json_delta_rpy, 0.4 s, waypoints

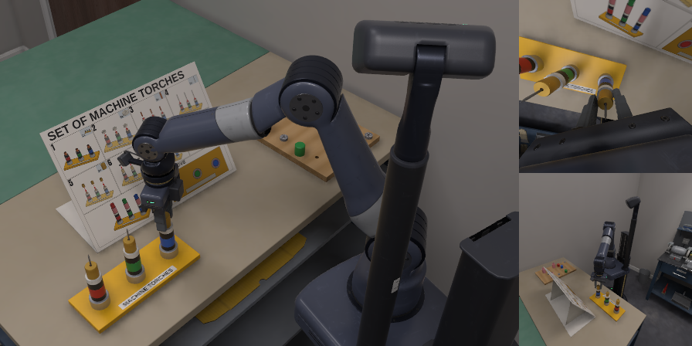R 412 336 125, 1 1 -100, 70 -71 0, 30. Base. Camera -514 693 1147, 62 -40 -67, -54 -84 0

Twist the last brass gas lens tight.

{"arm": {"position": {"x": -0.1, "y": 0.1, "z": -0.4}, "rotation": {"roll": -0.6, "pitch": 0.0, "yaw": 55.2}}, "base": {"forward": 0.0, "left": -0.1, "turn_left": 0.0}}
